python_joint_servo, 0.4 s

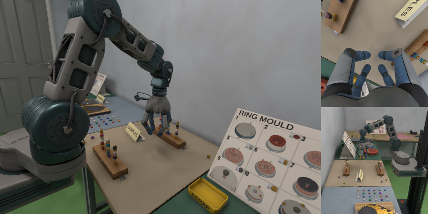R joints 68 -77 17 107 -1 57 19, 483 -96 133, -1 1 -100, 98 -17 -1, 37, tips 0 -28 157, 28 0 158, 0 28 157, -28 0 158. Torso joints 572. Base. Camera 79 -560 442, 64 71 -31, 76 -65 7
arm.servo_j([1.189, -1.339, 0.296, 1.863, -0.016, 0.995, 0.339])
arm.gripper.move(0.037)
arm.move_thumb(0.000, -0.028, 0.157)
arm.move_index(0.028, 0.000, 0.158)
arm.move_middle(0.000, 0.028, 0.157)
arm.move_ring(-0.028, 0.000, 0.158)
torso.move(0.572)
base.move(0.000, 0.000, 0.000)

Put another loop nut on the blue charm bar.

arm.servo_j([1.164, -1.146, 0.576, 1.537, -0.006, 1.031, -0.305])
arm.move_thumb(0.000, -0.029, 0.156)
arm.move_middle(0.000, 0.029, 0.157)
arm.move_ring(-0.029, 0.000, 0.157)
